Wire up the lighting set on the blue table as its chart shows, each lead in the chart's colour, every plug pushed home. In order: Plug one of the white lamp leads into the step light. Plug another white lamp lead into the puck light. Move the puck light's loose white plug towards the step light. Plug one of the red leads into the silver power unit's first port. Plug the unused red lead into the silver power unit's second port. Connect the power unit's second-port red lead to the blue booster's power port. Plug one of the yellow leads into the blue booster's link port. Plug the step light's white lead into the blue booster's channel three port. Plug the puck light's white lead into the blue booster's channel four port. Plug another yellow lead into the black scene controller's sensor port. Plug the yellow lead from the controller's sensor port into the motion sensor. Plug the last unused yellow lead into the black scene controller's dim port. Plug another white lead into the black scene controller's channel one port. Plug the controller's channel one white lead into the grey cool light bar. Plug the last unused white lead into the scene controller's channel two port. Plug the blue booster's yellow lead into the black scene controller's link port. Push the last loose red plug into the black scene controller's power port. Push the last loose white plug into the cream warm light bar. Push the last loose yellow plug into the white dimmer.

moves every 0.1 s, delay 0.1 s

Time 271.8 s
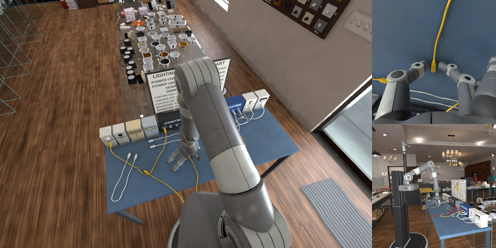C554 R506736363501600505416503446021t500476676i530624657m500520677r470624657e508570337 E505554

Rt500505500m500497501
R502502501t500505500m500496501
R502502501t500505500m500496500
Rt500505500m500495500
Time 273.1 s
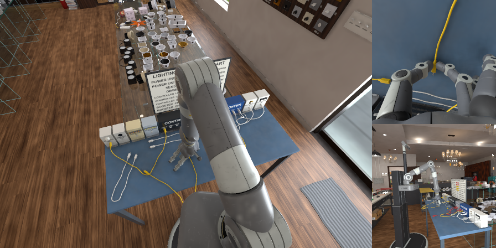C554 R506736363501600505416503446005t500486675i530614666m500515677r470610669e508570337 E505554

R500500500i500492505
R500495500i500492505
R500487500i500492505r500498501
R499478502499500501500
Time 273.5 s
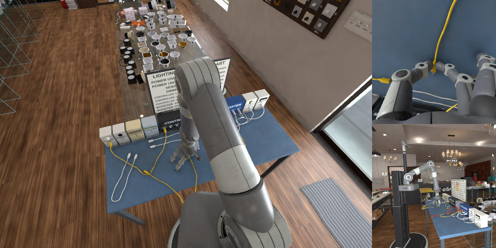C554 R506734363501600505416503446005t500486675i530604672m500514677r470608670e509568336 E505554

R497473505498501503500r500497502
R493475510497503506500r500496502
R489481516495505509500
R486490522493506511500e530503512
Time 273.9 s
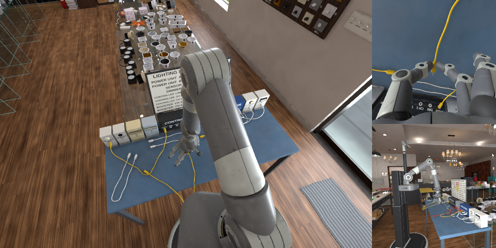C554 R503723366494600502414496449005t500486675i530600675m500514677r470604672e517561334 E505554

R483497526492506514500r500497501e533513519
R482502527492507515500r500496502
R483504528493507516500
R483505527494507516500r500496502
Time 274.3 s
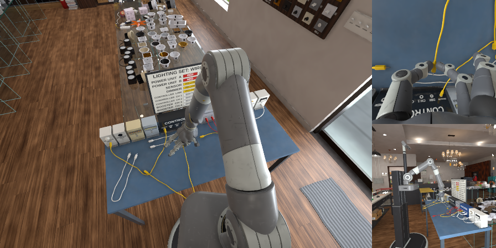C554 R495722377474596492413473459005t500486675i530599675m500514677r470600674e531569342 E505554

R483506527494507516500
R483508524495507515500
R486508521496506514500
R490506515497505511500r500498501
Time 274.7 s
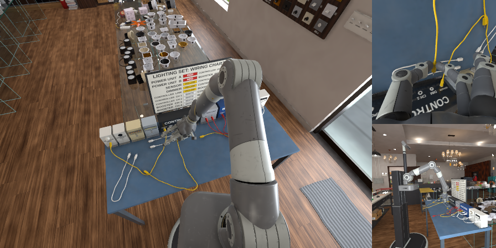C554 R487725388453587488417452471005t500486675i530599675m500514677r470597676e543582350 E505554

R494503509499503507500
R496502504
hold
hold
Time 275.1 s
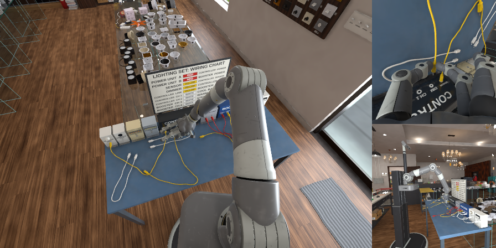C554 R485726392446583488421444475005t500486675i530599675m500514677r470595676e546586351 E505554

hold
hold
Ri500508495r500508496
Ri500513492r500514492
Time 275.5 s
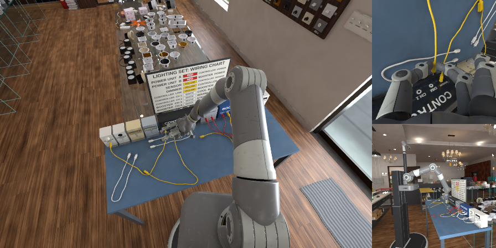C554 R485726392445583488421444475005t500486675i530601674m500514677r470597676e546586351 E505554

Ri500513492r500514492
Ri500513491r500513491
Ri500511491r500513491
Ri500510492r500513490
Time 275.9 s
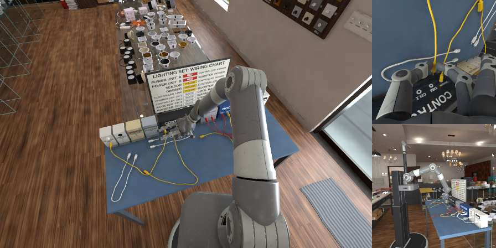C554 R485726392445583488421444475005t500486675i530617664m500514677r470614665e546586351 E505554

Ri500509492r500511491
Rr500508493
hold
hold
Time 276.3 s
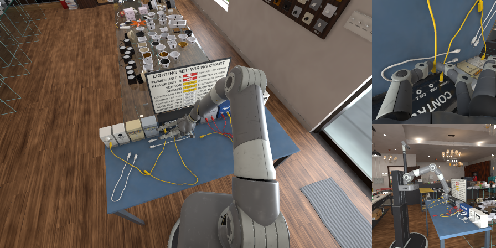C554 R485726392445583488421444475005t500486675i530622659m500514677r470625656e546586351 E505554

R497502509500499501500i500505495
R495504519500498501500
R494506523501498501500
R494505522501498501500
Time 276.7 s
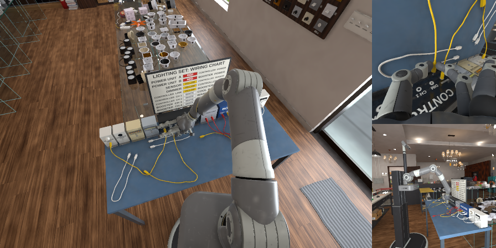C554 R483728398445582487422443472005t500486675i530623659m500514677r470626656e544591353 E505554

R496502516
R497500511
R497500507501500500500
R498500505
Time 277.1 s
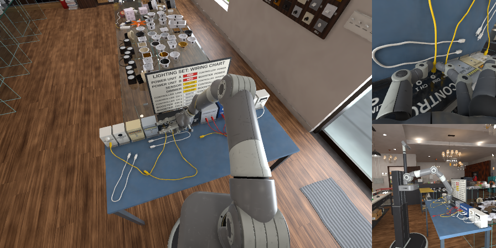C554 R481728404444582487423443471005t500486675i530623659m500514677r470626656e542596354 E505554

R499500505
R499500506
R499500504
hold
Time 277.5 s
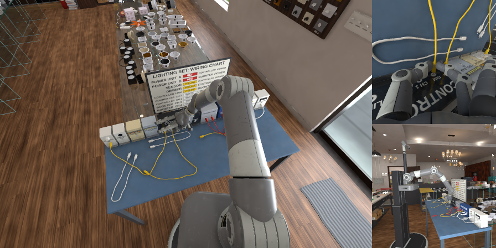C554 R481728406444582487423443471005t500486675i530623659m500514677r470626656e541597355 E505554

hold
R498500506501500501500e496502500
R497499509502500501500e495503501
R497499509e497503501
R497499509
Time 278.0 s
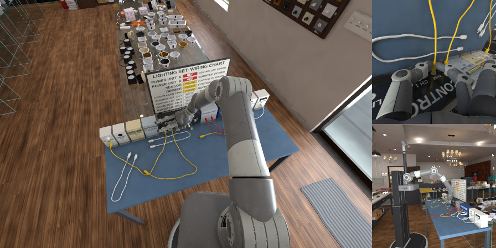C554 R480729407444582487423443470005t500486675i530623659m500514677r470626656e540598355 E505554

hold
R497500508
hold
R498499505
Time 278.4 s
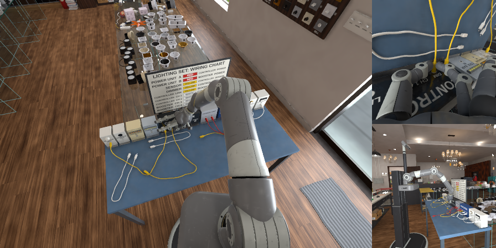C554 R480729409444582488423443470005t500486675i530623659m500514677r470626656e540598355 E505554

R498500503500500500500
R499500501499500500500
R499500501
R499500501
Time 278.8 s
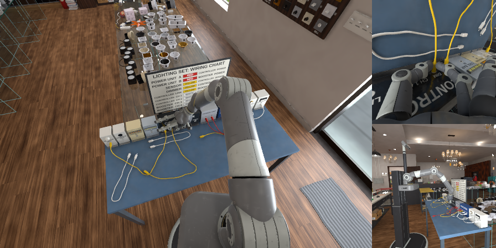C554 R480729408444582488423443471005t500486675i530623659m500514677r470626656e540598355 E505554

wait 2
Rt500511496i500502498m500483493
R499500500t500499500i500501500m500499500
Rt500499500m500501500
Rt500498500i500501499m500502500
Rt500497500i500499501m500503500
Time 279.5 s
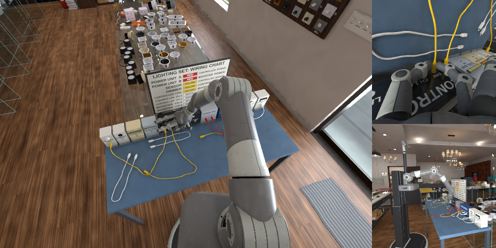C554 R480728408444582488423443471009t500484676i530623659m500516677r470626656e540598355 E505554

R500500499t500493500i500500501m500505500
R504496496t500492500i500501499m500506500r500499501
R508492492t500495500m500503500
R510487484500499498500m500501501
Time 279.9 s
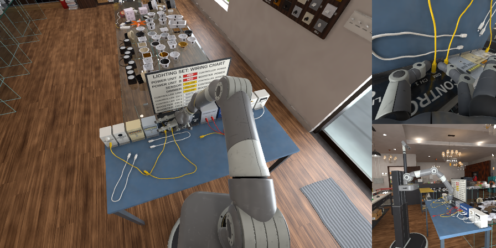C554 R481727407444582488423443471021t500478676i530622659m500521677r470626656e542595354 E505554

R509485475501497496500i500503497
R498486474503494493500i500504496
R486490475503490490500
R474495480505485488500
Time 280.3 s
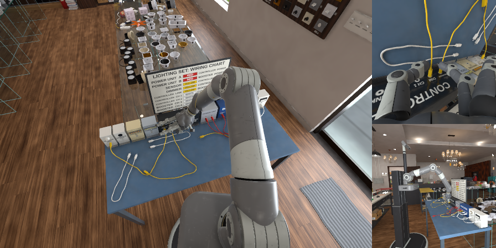C554 R482722397451586487421450464022t500477676i530621660m500522678r470625656e536582350 E505554

R467498485506480487500i500505496
R467498487507474487500
R470498489508470489500i500503497e448498484
R472498490509468491500
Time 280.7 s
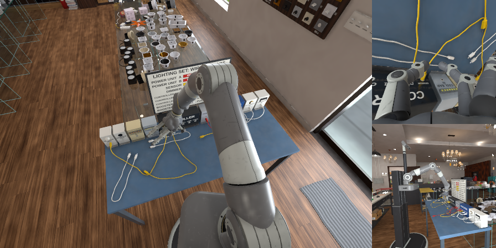C554 R470720390473595484432469434022t500477676i530625657m500521678r470625656e515579344 E505554

R473498490509467492500
R474499489510466493500
R475499489510465495500
R476499490510465497500
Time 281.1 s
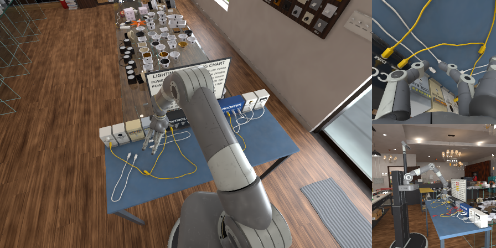C554 R458720385491599489473487405022t500477676i530625657m500521678r470625656e501578338 E505554

R478500491510467498500
R482504491508471499500e494499496
R486508493506477500500e503503503
R492509497504486501500e502505504
